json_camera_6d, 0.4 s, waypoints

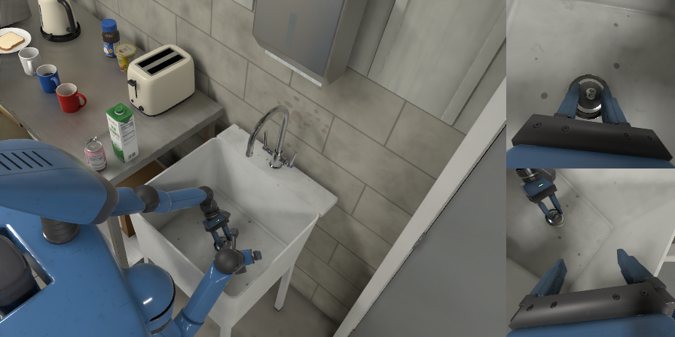R -28 317 1572, 22 17 96, 95 -27 -17, 94. L -121 306 1889, 34 89 31, -74 46 -49, 40. Camera 1670, 10 -64 -76
{"right": {"position": [-0.028, 0.317, 1.572], "rotation": [-0.230, -0.947, 0.222, 0.948, -0.270, -0.171], "gripper": 0.094}, "left": {"position": [-0.121, 0.306, 1.889], "rotation": [0.576, 0.060, -0.815, -0.741, 0.459, -0.490], "gripper": 0.040}}

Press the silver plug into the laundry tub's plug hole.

{"right": {"position": [-0.028, 0.317, 1.572], "rotation": [-0.230, -0.947, 0.222, 0.948, -0.270, -0.171], "gripper": 0.094}, "left": {"position": [-0.119, 0.302, 1.887], "rotation": [0.576, 0.059, -0.815, -0.741, 0.458, -0.491], "gripper": 0.062}}
